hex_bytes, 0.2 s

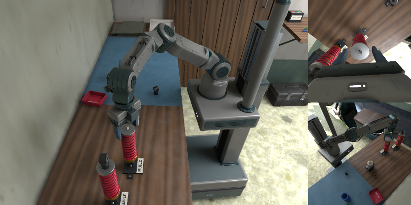R -98 624 573, -1 100 1, 64 -1 77, 76. Base. Camera 1662, 0 65 76, 100 0 0

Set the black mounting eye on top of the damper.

80980C7DF8008008004E4800800800
